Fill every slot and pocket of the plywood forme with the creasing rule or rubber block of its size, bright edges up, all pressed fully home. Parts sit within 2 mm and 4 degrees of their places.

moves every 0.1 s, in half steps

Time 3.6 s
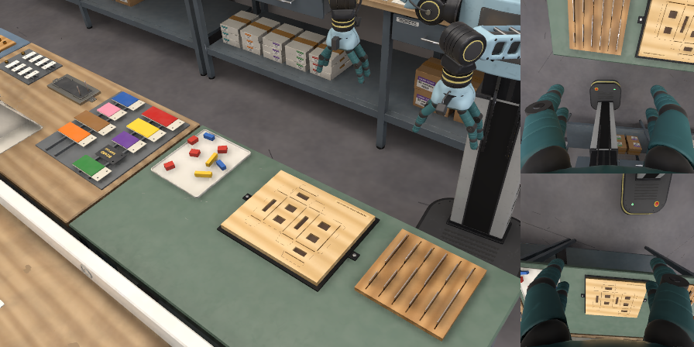C543 R535709574500600500584500445112t519434631i519566631m481566631r481434631e552659649 L584698487500600500417500555112t519566631i519434631m481434631r481566631e651665519

R504498501 L507500503
B502498500
B506494500
B512487499
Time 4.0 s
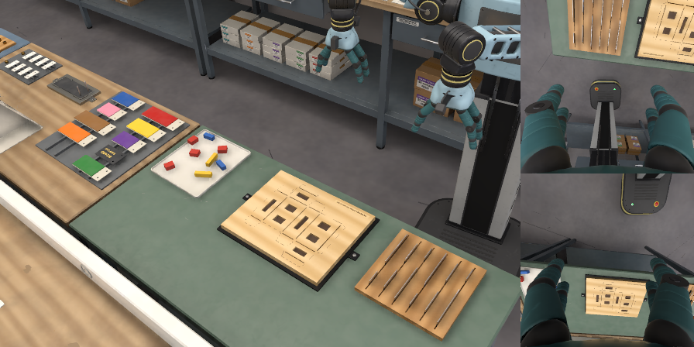C543 R534708574500600500584500445112t519434631i519566631m481566631r481434631e551659648 L583698487500600500417500555112t519566631i519434631m481434631r481566631e649665520

B519480499
B526474499
B531468499
B536463498
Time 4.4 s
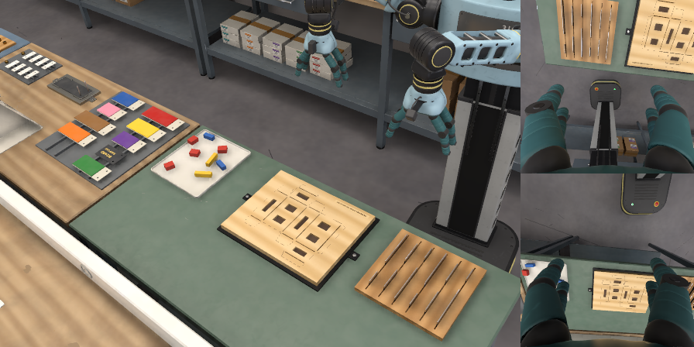C543 R517709571500600500583500445112t519434631i519566631m481566631r481434631e537659646 L566698484500600500417500556112t519566631i519434631m481434631r481566631e634666517

B540458498
B544455497
B546452498
B548450498
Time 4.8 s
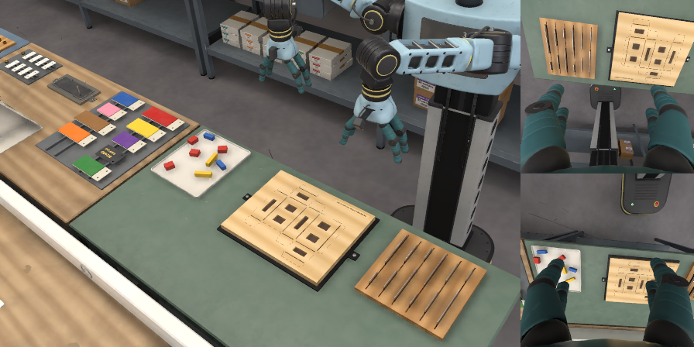C543 R490709568500600500583500444112t519434631i519566631m481566631r481434631e512659642 L539698480500600500417500556112t519566631i519434631m481434631r481566631e608665513

B550448498
B550448497
B549449497
R504498501 B548451497
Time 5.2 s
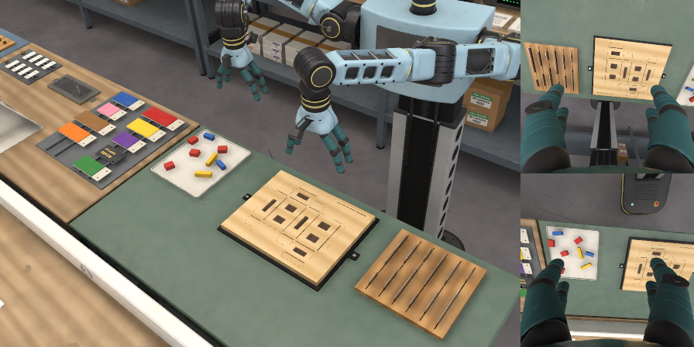C543 R460709563500600500583500444112t519434631i519566631m481566631r481434631e483659638 L507698475500600500418500557112t519566631i519434631m481434631r481566631e578665508

B546453498
B543456498
B539460498
B534464498
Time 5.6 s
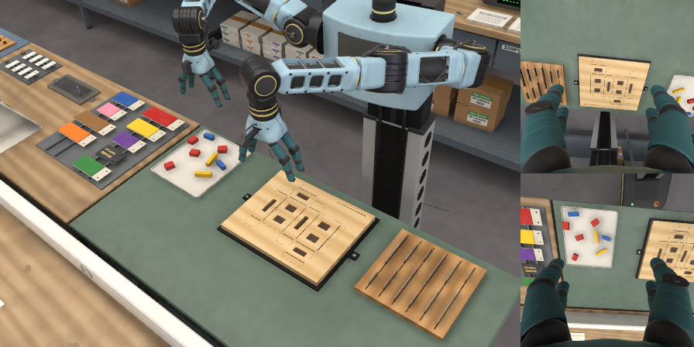C543 R435709560500600500582500443112t519434631i519566631m481566631r481434631e457659635 L482698471501600500418500557112t519566631i519434631m481434631r481566631e552665503

B529470499
B523476499
B517482499
B511488499
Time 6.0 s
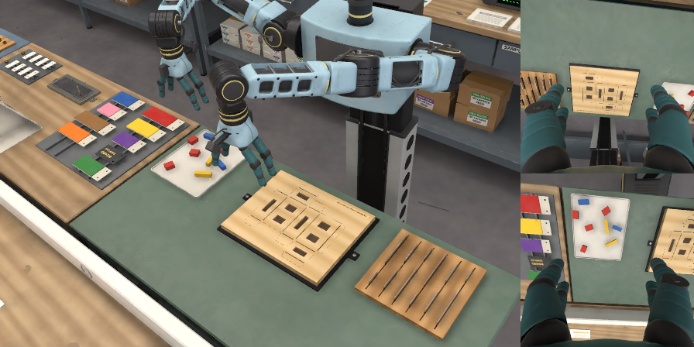C543 R422709558500600500582500443112t519434631i519566631m481566631r481434631e443659633 L468698470501600500418500558112t519566631i519434631m481434631r481566631e537665501

hold
hold
hold
hold
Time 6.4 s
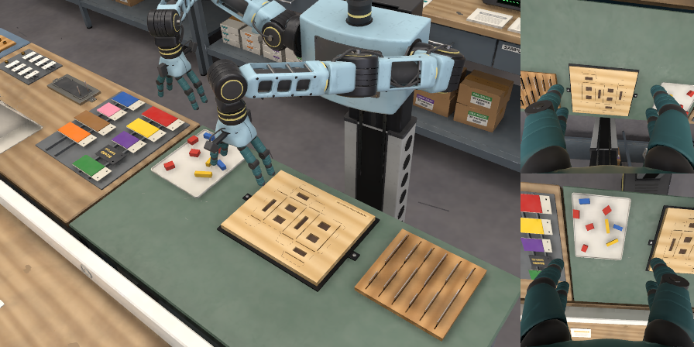C543 R422708559500600500582500443112t519434631i519566631m481566631r481434631e441659633 L469698470500600500418500558112t519566631i519434631m481434631r481566631e535665501

hold
hold
hold
hold
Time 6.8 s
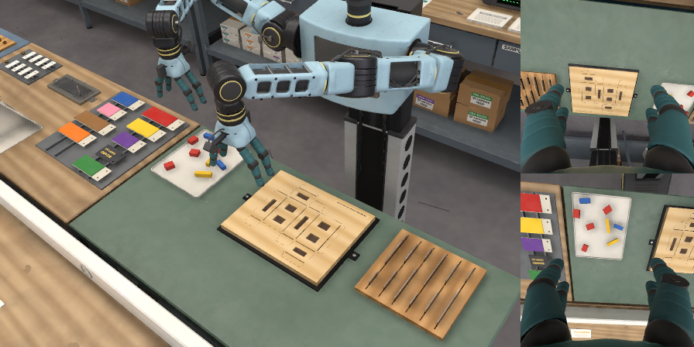C543 R421709558500600500582500443112t519434631i519566631m481566631r481434631e441659632 L468698470500600500418500558112t519566631i519434631m481434631r481566631e535665501

hold
L516506497t500494500i500506500m500506500r500494500
L525514493t500488500i500512500m500512500r500488500
L546528486500502500500t500488500i500512500m500512500r500488500
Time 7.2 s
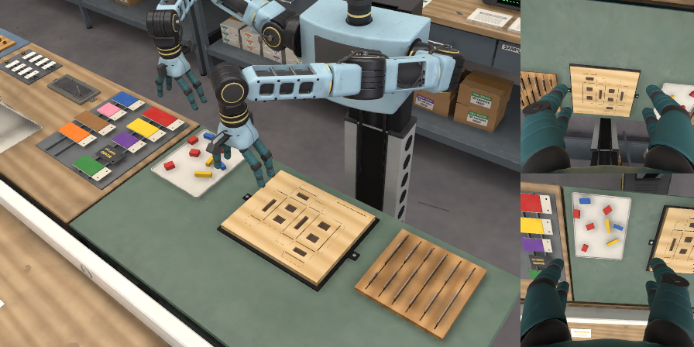C543 R421709559500600500582500443112t519434631i519566631m481566631r481434631e441659633 L470700469501600499418501558100t519558631i519441631m481441631r481559631e539664496

L567540478t500489500i500511500m500511500r500489500
L586554470t500489500i500511500m500511500r500489500
R504498501 L600564468502502502500t500489500i500511500m500511500r500489500
L603570465t500489500i500511500m500511500r500489500
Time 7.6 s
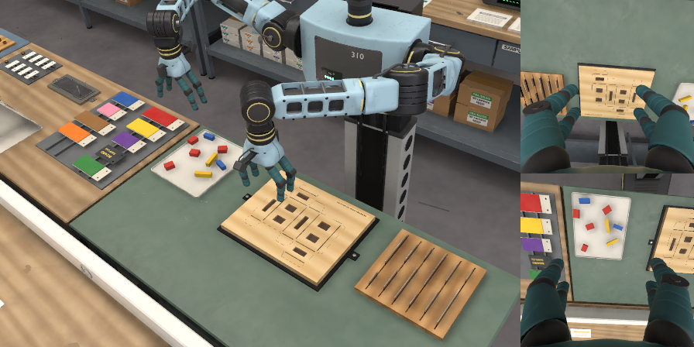C543 R421709558500600500582500443112t519434631i519566631m481566631r481434631e441659633 L484710464500600499419500559074t519544631i519454631m481454631r481546631e557663479

L605572463502502500500t500489500i500511500m500511500r500489500
L605572463502502500500t500489500i500511500m500511500r500489500
L605572461t500488500i500511500m500511500r500489500
L605570461502504500500t500488500i500512500m500512500r500488500
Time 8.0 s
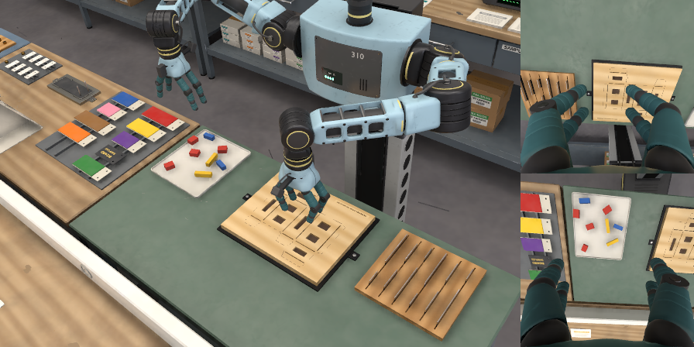C543 R421709558500600500582500443112t519434631i519566631m481566631r481434631e441659633 L502723457499600500420500560048t519530631i519466632m481466632r481534631e576667470

L605570461t500488500i500512500m500512500r500488500e590526480
L605572463t500487500i500513500m500513500r500487500
L603572463500502498500t500494500i500513500m500513500r500487500
L603570463t500494500i500506500m500506500r500494500
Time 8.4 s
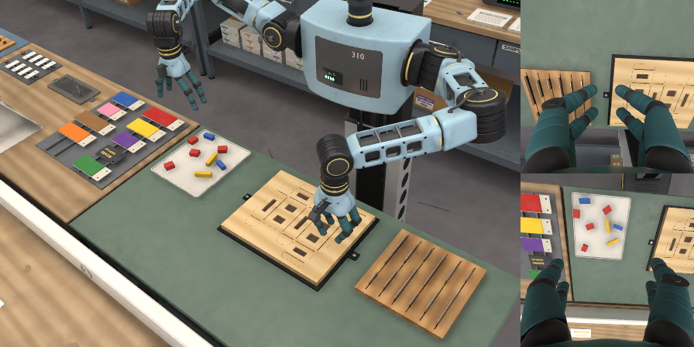C543 R421709558500600500582500443112t519434631i519566631m481566631r481434631e441659633 L520735450499600500421500561022t519518631i519481632m481481632r481520632e593672466

L603570461500502498500i500506499m500506499r500494499
L603572461500502500500t500495499i500506498m500506498r500495498
L603572461t500491496i500514495m500514495r500486495
L603572463500502500500t500497499i500504499m500504499r500496499
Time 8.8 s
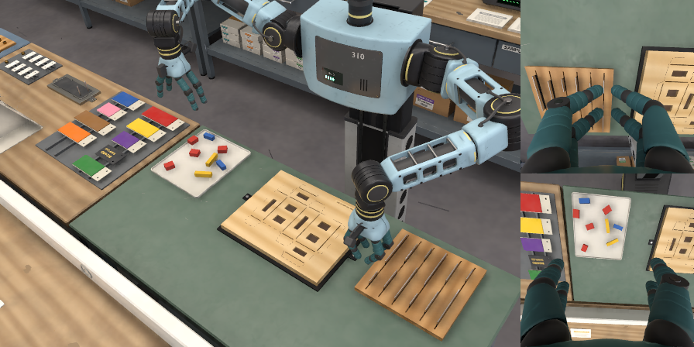C543 R421709558500600500582500443112t519434631i519566631m481566631r481434631e441659633 L538748442499600500422500562005t519511629i519490629m481490629r481511629e608678467

L603570463500502498500t500502501i500499501m500499501r500501501e564528517
L601572464500504498500e556524518
L599570464i500496502m500496502e548522518
L588562468500502500500m500498501
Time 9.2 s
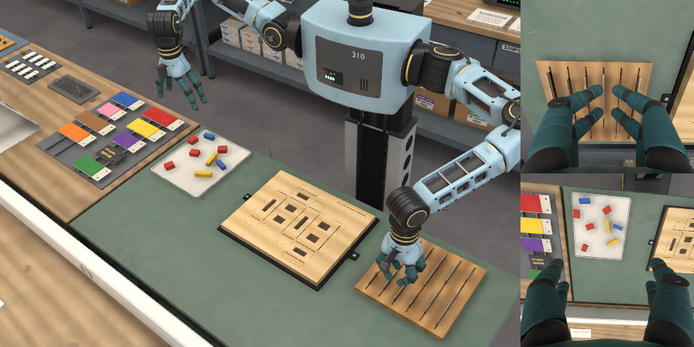C543 R422709558500600500582500443112t519434631i519566631m481566631r481434631e441659633 L555761436500600500423500564012t519514631i519486631m481486631r481514631e619683470

L575550474500502500500
L554536482
L537524489
hold
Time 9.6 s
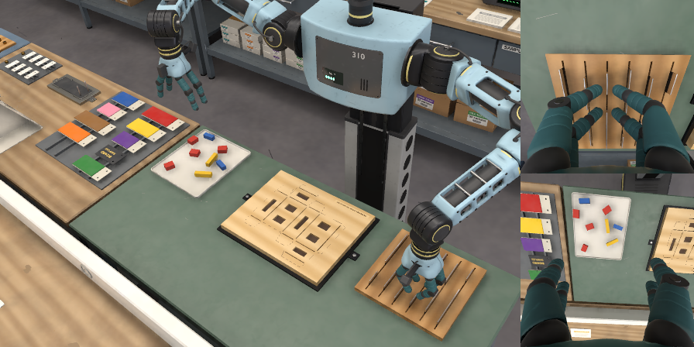C543 R422709558500600500582500443112t519434631i519566631m481566631r481434631e441659632 L564768432500600500423499564013t519514631i519486631m481486631r481514631e624686473

L508504499
hold
hold
L500498502
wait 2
L500498502
L500496502
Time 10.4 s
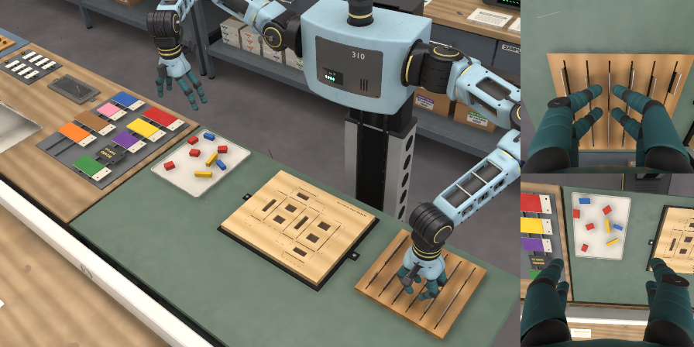C543 R422709558500600500582500443112t519434631i519566631m481566631r481434631e441659632 L565768432500600500423500564013t519514631i519486631m481486631r481514631e624686473

hold
hold
hold
L498514502
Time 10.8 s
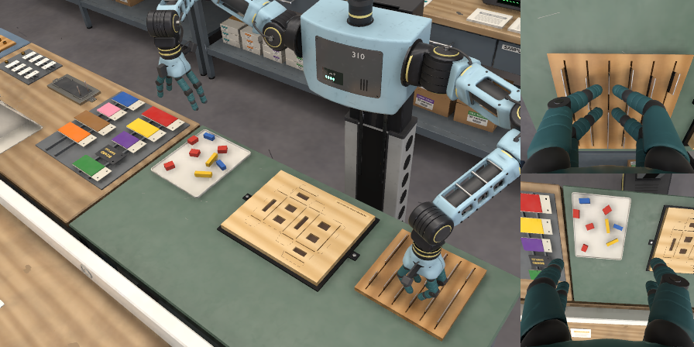C543 R422709558500600500582500443112t519434631i519566631m481566631r481434631e441659632 L564767432500600500423500564013t519514631i519486631m481486631r481514631e624686473

L496530501
L496538501
L498534500
L502522502
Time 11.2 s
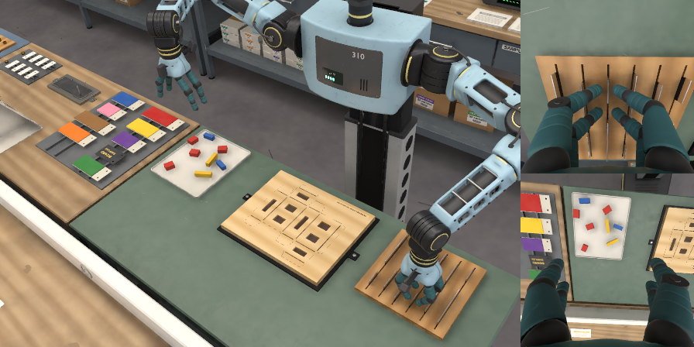C543 R421709558500600500582500443112t519434631i519566631m481566631r481434631e441659632 L564773432500600501423500564013t519514631i519486631m481486631r481514631e622688472

hold
hold
hold
Lt500495500i500505500m500505500r500496500
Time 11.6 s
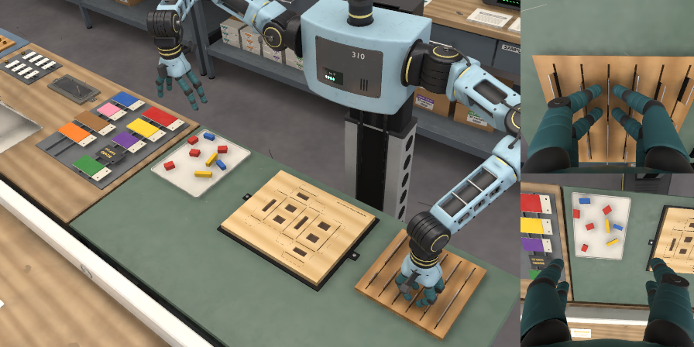C543 R422709558500600500582500443112t519434631i519566631m481566631r481434631e441659632 L564774432500600500423500564013t519514631i519486631m481486631r481514631e622688472

hold
Lt500495500i500506500m500505500r500496500
Lt500494500i500506500m500505500r500496500
Lt500495500i500506500m500505500r500496500
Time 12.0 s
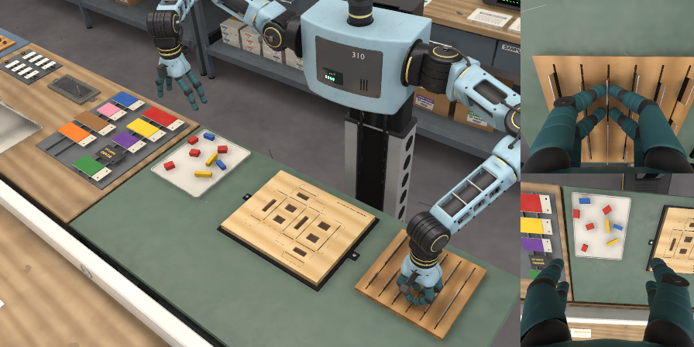C543 R422709558500600500582500443112t519434631i519566631m481566631r481434631e441659632 L564774432500600500423500564000t519508632i519492632m481492631r481509631e622688472

Lt500497500m500505500r500496501
Lt500500499i500501499r500496500
Lt500494497i500509496m500507497r500494497
Lt500484492i500522487m500520488r500481489
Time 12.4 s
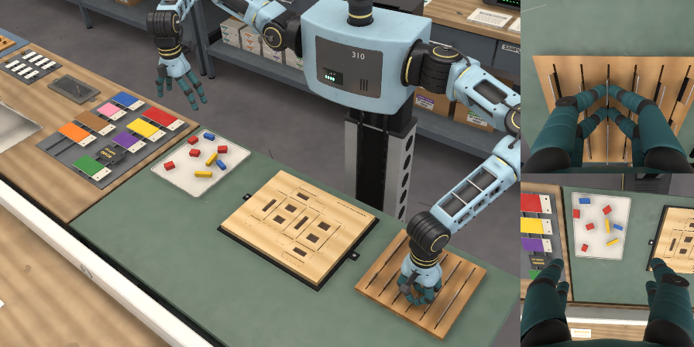C543 R422709558500600500582500443112t519434631i519566631m481566631r481434631e441659632 L564774432500600500423500564000t519507631i519493632m481495631r481507631e622688472

Lt500477486i500532478m500530478r500471479
Lt500476485i500535475m500532476r500469477
Lt500477486
Lr500470478
hold
hold
L502500502
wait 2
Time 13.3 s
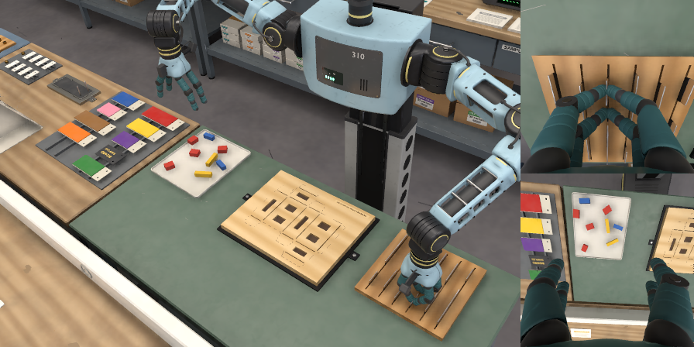C543 R421709558500600500582500443112t519434631i519566631m481566631r481434631e441659632 L564775432500600500423500564000t519505630i519494631m481496630r481505630e622688472

L502484502
L500468502
L496456509500494500500
L485456521500486500500
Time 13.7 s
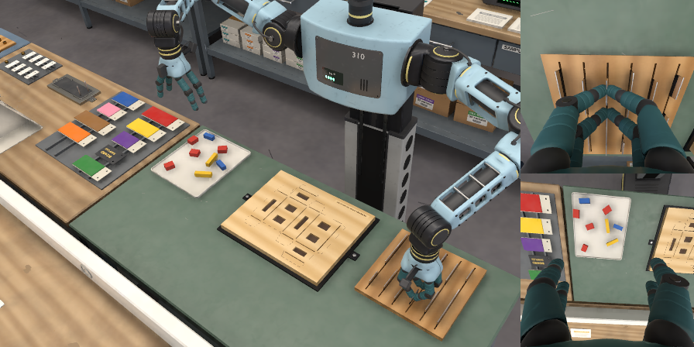C543 R422709558500600500582500443112t519434631i519566631m481566631r481434631e441659632 L564769433500600500422500563000t519505630i519494631m481496630r481505630e623687472

L469466540502474500500
L451474557502464500500
L434486577504460497500e469486485
L422492589504458497500
